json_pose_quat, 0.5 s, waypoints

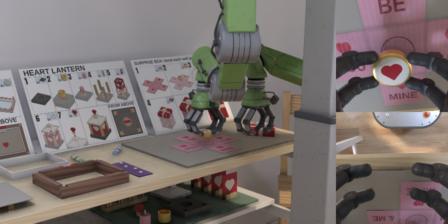R 269 -97 65, -2 0 -100, -2 100 0, 46, tips 18 -31 131, 18 31 130, -18 31 130, -18 -31 130. L 431 -25 43, 0 1 -100, -15 -99 -1, 33, tips 19 25 130, 18 -24 130, -18 -24 131, -18 25 131. Base. Camera -917 1236 504, 76 -62 -20, -63 -78 0
{"right": {"position": [0.269, -0.097, 0.065], "rotation": [0.010, 0.008, -1.000, 0.002], "gripper": 0.046, "thumb": [0.018, -0.031, 0.131], "index": [0.018, 0.031, 0.130], "middle": [-0.018, 0.031, 0.130], "ring": [-0.018, -0.031, 0.130]}, "left": {"position": [0.431, -0.025, 0.043], "rotation": [0.004, -0.997, 0.077, 0.003], "gripper": 0.033, "thumb": [0.019, 0.025, 0.130], "index": [0.018, -0.024, 0.130], "middle": [-0.018, -0.024, 0.131], "ring": [-0.018, 0.025, 0.131]}, "base": [0.000, 0.000, 0.000]}

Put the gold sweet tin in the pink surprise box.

{"left": {"position": [0.436, -0.034, 0.041], "rotation": [0.000, -0.992, 0.123, 0.000], "gripper": 0.018, "thumb": [0.019, 0.022, 0.129], "index": [0.018, -0.018, 0.129], "middle": [-0.018, -0.018, 0.129], "ring": [-0.018, 0.019, 0.129]}}
